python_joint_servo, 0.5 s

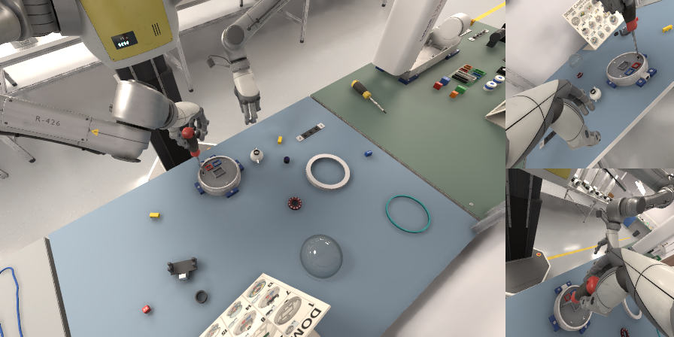R joints 94 51 -105 96 -36 51 95, 515 -41 199, 0 0 -100, -49 87 0, 26, tips 15 28 134, 25 69 135, 7 70 135, -11 65 132. L joints 85 67 -104 141 -149 65 -79, 432 192 94, 0 0 -100, -98 20 0, 42, tips 14 -22 134, 26 -80 135, 7 -80 135, -11 -44 71. Torso joints 781. Base. Camera 1014 -154 705, -50 31 -81, 57 82 -4
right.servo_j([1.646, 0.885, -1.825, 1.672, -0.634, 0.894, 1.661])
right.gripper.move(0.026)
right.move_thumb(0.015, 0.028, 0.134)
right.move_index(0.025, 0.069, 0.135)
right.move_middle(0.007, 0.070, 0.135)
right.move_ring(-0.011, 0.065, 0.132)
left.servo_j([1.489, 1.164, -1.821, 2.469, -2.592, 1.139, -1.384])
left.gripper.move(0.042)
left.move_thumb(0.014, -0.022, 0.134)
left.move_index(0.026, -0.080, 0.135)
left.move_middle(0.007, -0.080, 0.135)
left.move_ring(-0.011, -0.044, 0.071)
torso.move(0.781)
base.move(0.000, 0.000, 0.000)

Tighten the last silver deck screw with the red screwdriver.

right.servo_j([2.082, 0.855, -2.406, 2.035, -0.702, -0.023, 2.669])
right.gripper.move(0.011)
right.move_thumb(0.008, 0.046, 0.129)
right.move_index(0.024, 0.058, 0.132)
right.move_middle(0.007, 0.066, 0.134)
left.servo_j([1.492, 1.165, -1.821, 2.467, -2.587, 1.137, -1.387])
left.move_index(0.026, -0.079, 0.135)
left.move_middle(0.007, -0.079, 0.135)
torso.move(0.780)
